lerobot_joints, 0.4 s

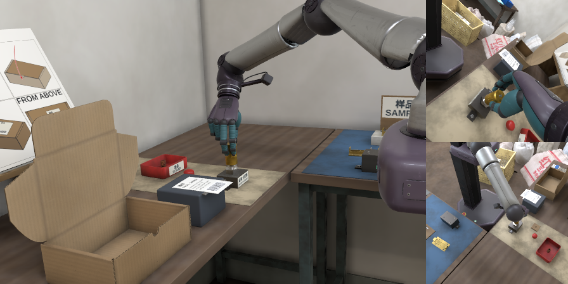R joints 45 75 26 40 2 93 -132, 555 -284 96, 0 0 -100, -16 99 0, 24, tips 15 28 124, 23 66 125, 5 68 125, -10 43 56, -22 42 51. Torso joints 675. Base. Camera 93 828 431, 41 -88 -25, -91 -41 -6
{"j1.pos": 45.3, "j2.pos": 74.7, "j3.pos": 25.8, "j4.pos": 40.2, "j5.pos": 1.9, "j6.pos": 92.9, "j7.pos": -131.7, "grip.pos": 25, "thumb_x.pos": 15.0, "thumb_y.pos": 28.3, "thumb_z.pos": 124.0, "index_x.pos": 23.1, "index_y.pos": 65.8, "index_z.pos": 124.7, "middle_x.pos": 5.2, "middle_y.pos": 67.9, "middle_z.pos": 125.0, "ring_x.pos": -9.7, "ring_y.pos": 43.1, "ring_z.pos": 55.8, "little_x.pos": -21.8, "little_y.pos": 41.6, "little_z.pos": 51.2, "t1.pos": 675.2, "forward.pos": 0.0, "left.pos": 0.0, "turn_left.pos": 0.0}

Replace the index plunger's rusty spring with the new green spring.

{"j1.pos": 45.3, "j2.pos": 75.6, "j3.pos": 25.7, "j4.pos": 39.8, "j5.pos": 1.8, "j6.pos": 92.6, "j7.pos": -132.0, "grip.pos": 9, "thumb_x.pos": 16.6, "thumb_y.pos": 54.6, "thumb_z.pos": 114.8, "index_x.pos": 21.6, "index_y.pos": 54.2, "index_z.pos": 121.1, "middle_x.pos": 5.4, "middle_y.pos": 54.7, "middle_z.pos": 119.8, "ring_x.pos": -9.8, "ring_y.pos": 42.8, "ring_z.pos": 55.8, "little_x.pos": -21.0, "little_y.pos": 40.7, "little_z.pos": 51.8, "t1.pos": 675.1, "forward.pos": -0.1, "left.pos": 0.1, "turn_left.pos": 0.0}
